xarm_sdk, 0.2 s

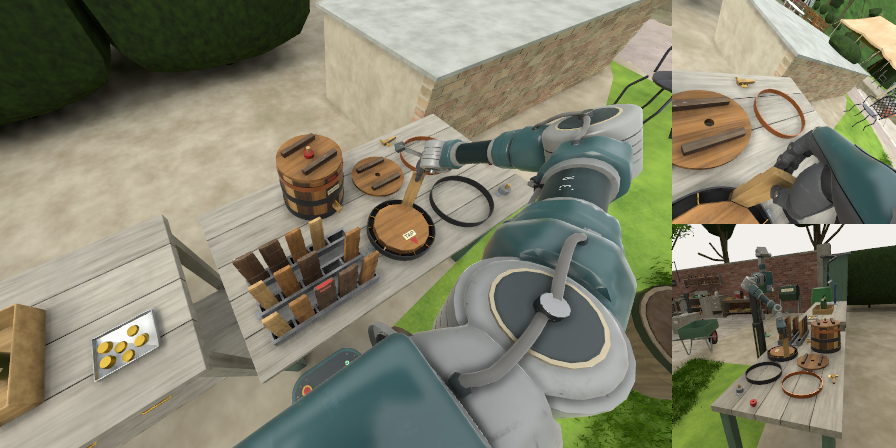R 474 -609 196, 5 -1 -100, 54 -84 3, 12, tips 14 32 124, 23 57 126, 7 59 125, -10 43 56, -22 42 51. Base. Head -31 58. Camera 112 -43 836, 45 -27 -85, -52 -85 0
arm.set_servo_cartesian([474.0, -608.9, 195.9, 178.1, -2.0, 32.9])
arm.set_gripper_position(102)
arm.move_thumb(14.2, 31.6, 124.2)
arm.move_index(23.3, 57.3, 126.0)
arm.move_middle(6.8, 58.9, 125.1)
arm.move_ring(-10.0, 42.8, 56.0)
arm.move_little(-22.0, 42.0, 51.0)
base.move(0.0, 0.0, 0.0)
head.move(-31.4, 57.8)

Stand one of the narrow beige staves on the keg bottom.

arm.set_servo_cartesian([472.8, -608.9, 200.7, 178.1, -1.9, 32.9])
arm.set_gripper_position(127)
arm.move_thumb(14.2, 29.6, 124.2)
arm.move_index(22.3, 59.3, 126.0)
arm.move_middle(6.8, 60.1, 125.0)
arm.move_ring(-10.3, 42.2, 56.2)
arm.move_little(-21.6, 42.1, 50.9)
base.move(0.0, -0.1, 0.0)
